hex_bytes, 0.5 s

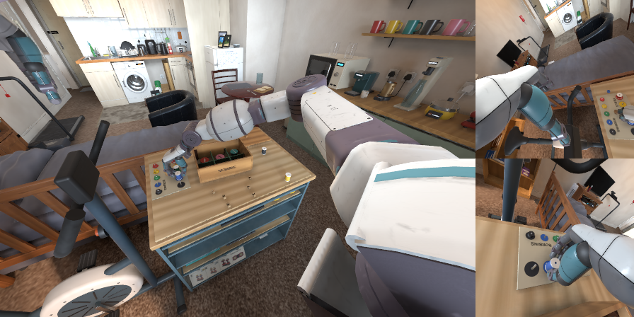R -301 571 564, 0 100 0, -100 0 9, 27, tips 21 34 153, 34 81 155, 9 81 154. L -491 130 431, 0 100 0, 73 0 -68, 119, tips 22 14 152, 30 -130 154, 6 -130 154. Camera 621, 0 64 77, 100 0 0

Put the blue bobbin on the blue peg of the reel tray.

7FA80775E800800800BCA800800800800800800800800800800800800800800800000800800800800800800800800800
